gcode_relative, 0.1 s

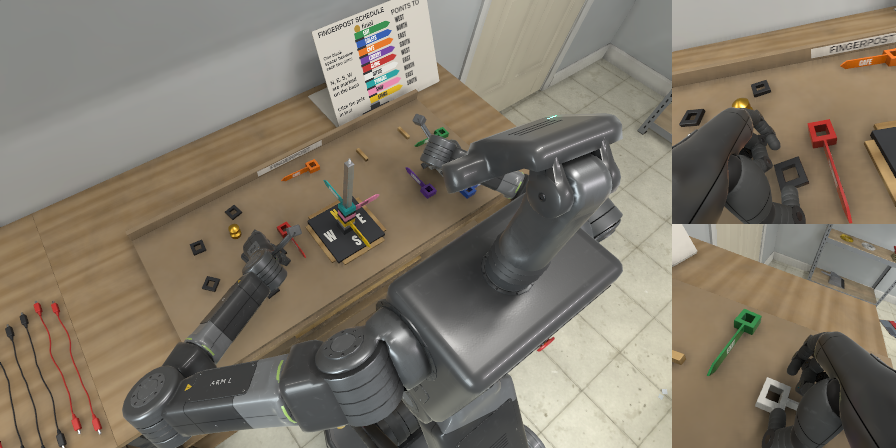R 431 -393 39, 36 -2 -93, -6 -100 0, 25, tips 17 19 106, 16 74 108, 6 43 74, -10 40 66, -22 39 59. L 441 143 38, 9 -43 -90, -98 -19 0, 26, tips 16 -18 106, 16 -76 108, 6 -43 74, -10 -41 66, -22 -39 59. Base. Camera -76 328 1004, 43 -31 -85, -57 -82 1

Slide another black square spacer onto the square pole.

T1 G91 G1 X0.0 Y0.0 Z0.0 A0.0 B0.0 C0.0 S25.7
T2 G91 G1 X0.2 Y-0.2 Z-2.9 A0.0 B0.0 C0.0 S26.6
